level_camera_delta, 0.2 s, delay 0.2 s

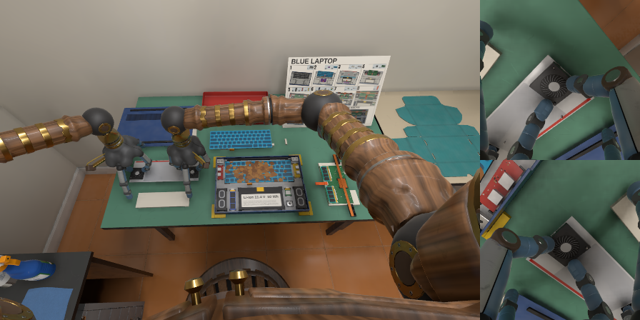R -191 783 445, 0 100 -1, -100 0 -2, 34, tips 0 -24 176, 116 0 176, 1 30 178, -116 0 176. L -415 784 441, 1 100 0, -100 1 -2, 34, tips 0 25 176, 116 0 177, 0 -28 178, -116 0 177. Base. Head -10 58. Camera 816, 0 85 53, 100 0 0

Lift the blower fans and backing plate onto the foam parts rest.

R500504500500500500485t500514492i500500500m500473485r500500500 L499503500500500501485t500488493i500500500m500526485r500500500 B500500500
